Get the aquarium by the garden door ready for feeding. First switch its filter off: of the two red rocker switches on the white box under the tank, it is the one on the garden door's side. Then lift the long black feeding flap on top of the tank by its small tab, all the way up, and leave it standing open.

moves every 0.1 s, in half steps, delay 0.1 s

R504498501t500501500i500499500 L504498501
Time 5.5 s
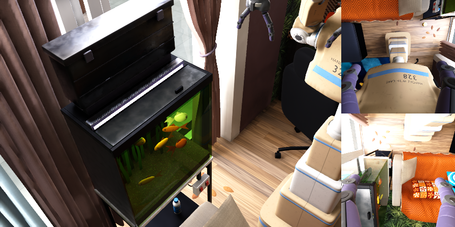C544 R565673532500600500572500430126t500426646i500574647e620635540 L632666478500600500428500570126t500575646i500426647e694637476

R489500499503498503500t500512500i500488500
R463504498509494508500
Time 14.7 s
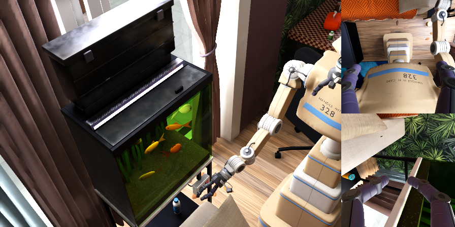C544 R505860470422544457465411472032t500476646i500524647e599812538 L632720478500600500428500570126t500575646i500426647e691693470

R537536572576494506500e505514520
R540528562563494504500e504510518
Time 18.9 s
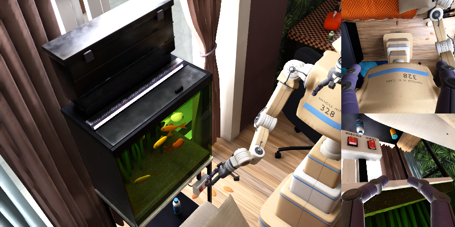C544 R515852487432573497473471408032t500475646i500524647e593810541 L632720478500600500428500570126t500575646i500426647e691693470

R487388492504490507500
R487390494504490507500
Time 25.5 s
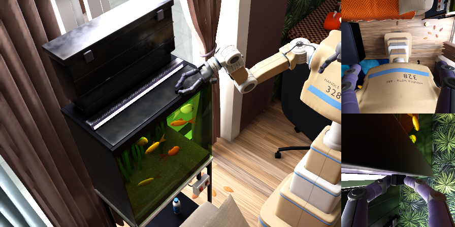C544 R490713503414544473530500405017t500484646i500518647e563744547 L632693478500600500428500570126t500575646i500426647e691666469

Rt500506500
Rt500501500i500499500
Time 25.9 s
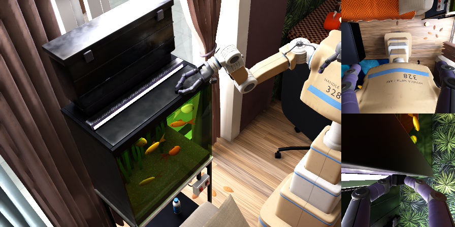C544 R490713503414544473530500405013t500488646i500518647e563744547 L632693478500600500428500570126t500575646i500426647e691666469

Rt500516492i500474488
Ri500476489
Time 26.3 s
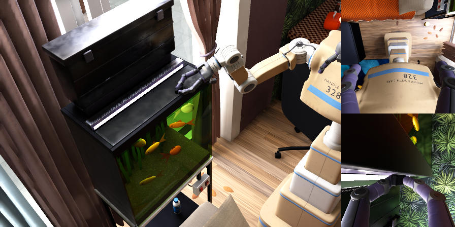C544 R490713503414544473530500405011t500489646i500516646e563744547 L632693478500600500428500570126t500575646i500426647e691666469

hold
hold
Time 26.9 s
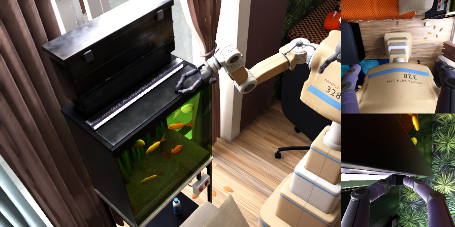C544 R490713503414544473530500405011t500489646i500516646e563744547 L632693478500600500428500570126t500575646i500426647e691666469

R502480506487502487500
R501472508481502481500
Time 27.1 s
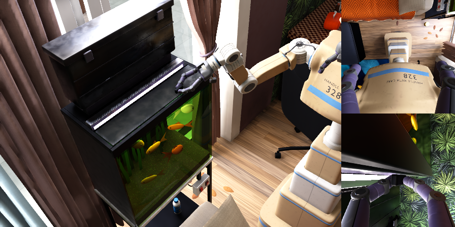C544 R489712503416546471530496405011t500489646i500516646e564744546 L632693478500600500428500570126t500575646i500426647e691666469

R497468510477502476500
R495466510473502475500
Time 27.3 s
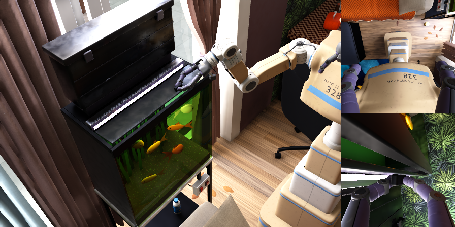C544 R489709504421551466529483406011t500489646i500516646e564737542 L632693478500600500428500570126t500575646i500426647e691666469

R494466513471504478500
R492466515470506479500
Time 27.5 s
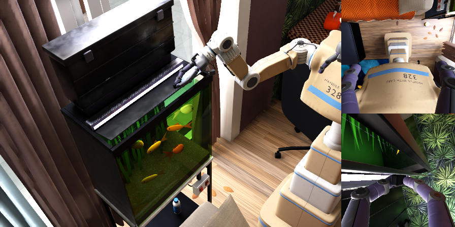C544 R488705505425554461527471408011t500489646i500516646e564732541 L632693478500600500428500570126t500575646i500426647e691666469

R491468516468506481500
R491468518467508484500
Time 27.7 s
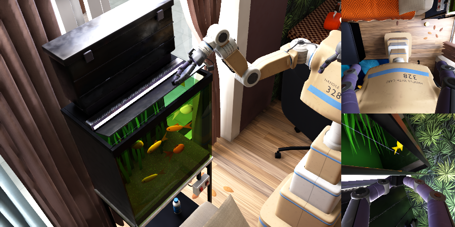C544 R486702506429554455523457412011t500489646i500516646e564727540 L632693478500600500428500570126t500575646i500426647e691666469

R489470518468512486500
R487472519467514484500
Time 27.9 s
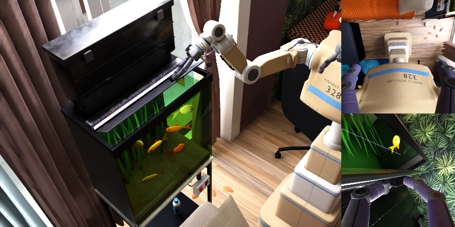C544 R485700508430553452519448416011t500489646i500516646e564726540 L632693478500600500428500570126t500575646i500426647e691666469

R488474521469512483500 L506498500
R486476522470512481500
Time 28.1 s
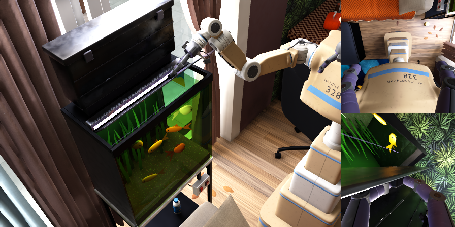C544 R483698510432551448512437423011t500489646i500516646e564723541 L632693478500600500428500570126t500575646i500426647e691666469

R486478522472512480500
R484480522473510477500
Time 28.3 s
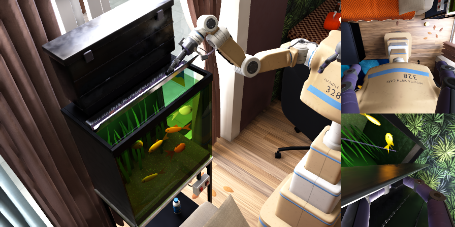C544 R480696512434550444502427432011t500489646i500516646e563717543 L632693478500600500428500570126t500575646i500426647e691666469

R484482522473506475500
R485486524475504475500
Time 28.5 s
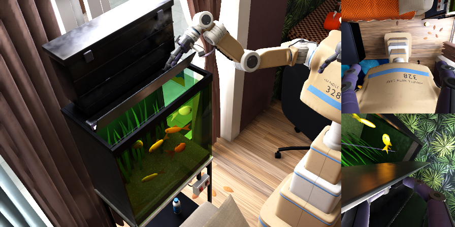C544 R478695514437550441496422438011t500488646i500515646e563714545 L632693478500600500428500570126t500575646i500426647e691666469

R488488521480504477500
R492490515483504482500
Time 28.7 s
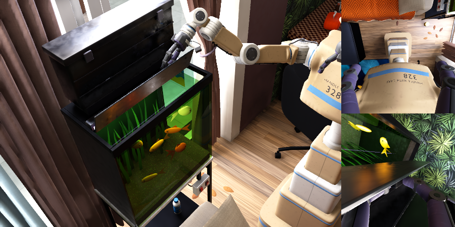C544 R476694517442550436486416447010t500488646i500515646e563706551 L632693478500600500428500570126t500575646i500426647e691666469

R498490511487502487500
hold
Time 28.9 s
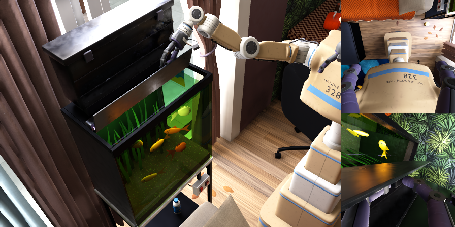C544 R475693517445550433482415451010t500488646i500514646e563704552 L632693478500600500428500570126t500575646i500426647e691666469

R501494508i500480491
hold
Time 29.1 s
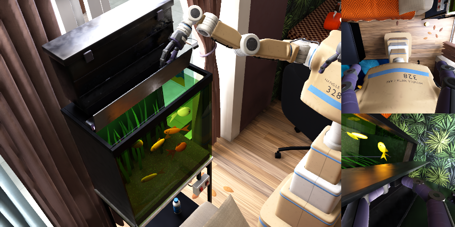C544 R475693517446550432481414452010t500487646i500513645e563702555 L632693478500600500428500570126t500575646i500426647e691666469

hold
R503494509t500514494i500485494
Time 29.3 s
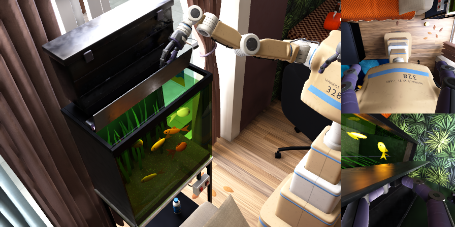C544 R475693517446550432481414452010t500487646i500513645e563702555 L632693478500600500428500570126t500575646i500426647e690667469

R504494511t500505498i500495498
R506494513t500499500i500501500
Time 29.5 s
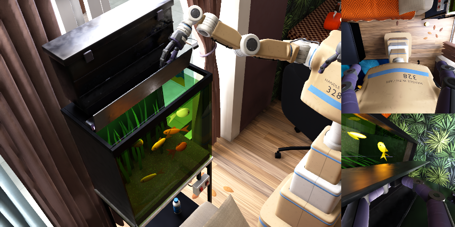C544 R475693517445550432481414452011t500487646i500514646e563702555 L632693478500600500428500570126t500575646i500426647e690667470

R509494514t500497500i500503500
R516492516t500495500i500505500
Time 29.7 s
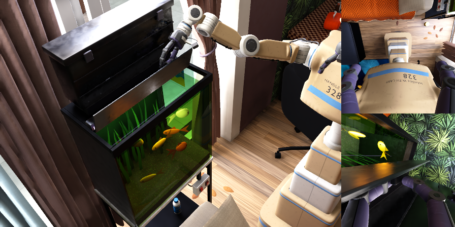C544 R475693518445549433481414453013t500485647i500515646e563703555 L632693478500600500428500570126t500575646i500426647e690667470

R523488518501500502500t500488499i500511500
R527476518500498506500t500491500i500507501
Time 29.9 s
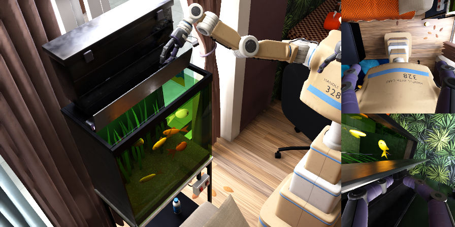C544 R476692521445549433481414452018t500483647i500517646e563703554 L632693479500600500428500570126t500575646i500426647e690666470

R528460520498498511500t500495500
R524442515496498514500
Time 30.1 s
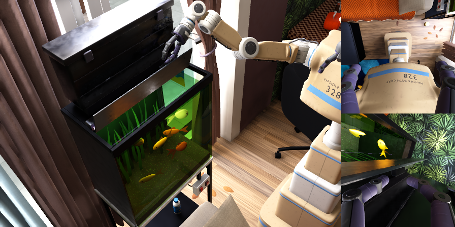C544 R478689523443547432484413453031t500475646i500523646e563705553 L632693478500600500428500570126t500575646i500426647e691666469

R522424509496498518500
R527414497496498520500
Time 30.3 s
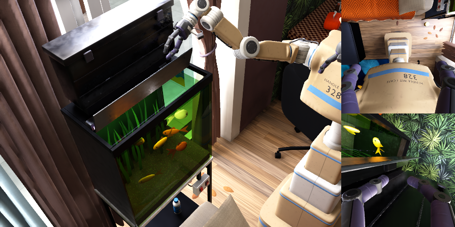C544 R481680524440541431491411454032t500475647i500523647e564702553 L632693478500600500428500570126t500575646i500426647e691666469

R533412485499498522500
R543424471502500525500
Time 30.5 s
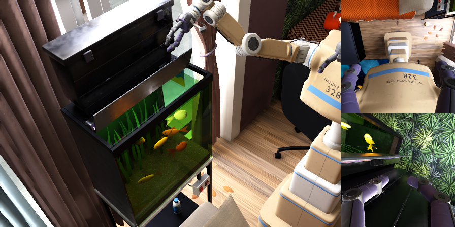C544 R483673523439537431497411455032t500475647i500523647e565700553 L632693479500600500428500570126t500575646i500426647e691666469

R551442464503502527500
R547464465503502522500
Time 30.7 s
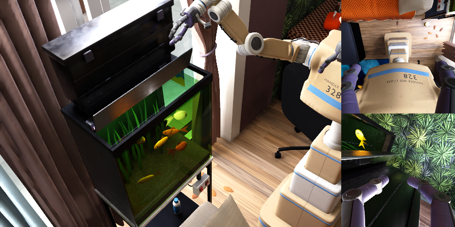C544 R487665520435532431505411454031t500476647i500523647e567698550 L632693478500600500428500570126t500575646i500426647e691666469

R538480475503500516500i500501500
R523492488503500508500
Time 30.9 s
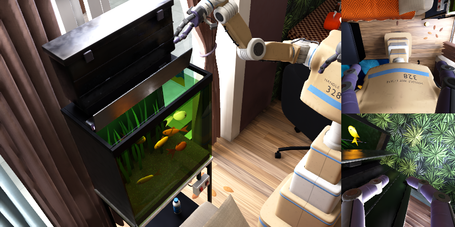C544 R492662516432528432511413452031t500476647i500523647e567701545 L632693478500600500428500570126t500575646i500426647e690666469

hold
hold
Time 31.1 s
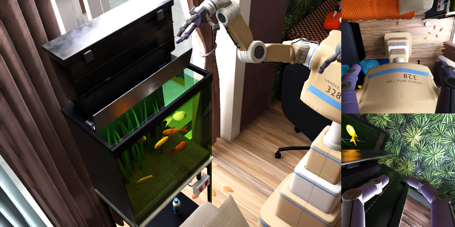C544 R493662515431527433513413452032t500476647i500524647e568702543 L632693478500600500428500570126t500575646i500426647e690666469

hold
hold
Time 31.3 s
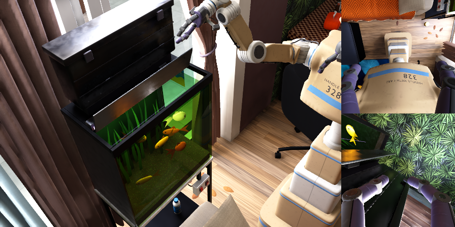C544 R493662516432527432513413452032t500476647i500524647e568702543 L632693479500600500428500570126t500575646i500426647e690666469

hold
hold
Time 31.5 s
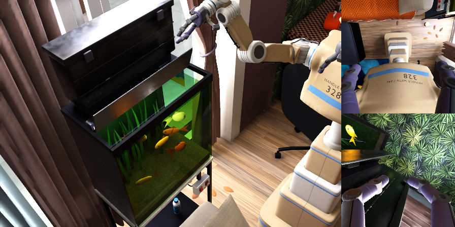C544 R493662515432527432513413452032t500476647i500524647e568702543 L632693478500600500428500570126t500575646i500426647e690666469

R504496499
hold
